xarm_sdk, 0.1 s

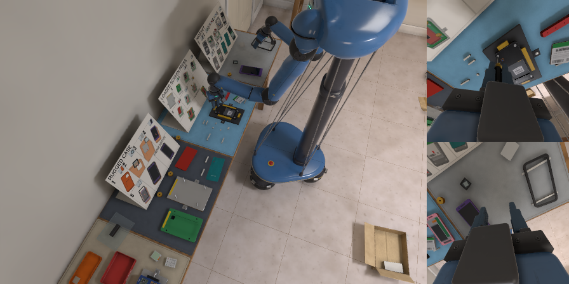R 398 -331 145, 34 -13 -93, -33 -95 1, 50. L 493 212 93, 0 0 -100, -71 -70 0, 16. Base. Camera 33 1256 1518, 22 -47 -85, -93 -37 -4
right.set_servo_cartesian([398.4, -331.3, 144.6, 179.5, -21.4, -18.8])
right.set_gripper_position(448)
left.set_servo_cartesian([493.3, 212.0, 92.6, 179.9, 0.1, -45.2])
left.set_gripper_position(142)
base.move(0.0, 0.0, 0.0)

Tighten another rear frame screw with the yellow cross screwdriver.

right.set_servo_cartesian([399.2, -331.1, 144.5, 179.4, -21.3, -18.8])
left.set_servo_cartesian([493.8, 211.7, 88.4, 179.9, -0.1, -75.5])
left.set_gripper_position(0)
base.move(0.0, -0.2, 0.0)
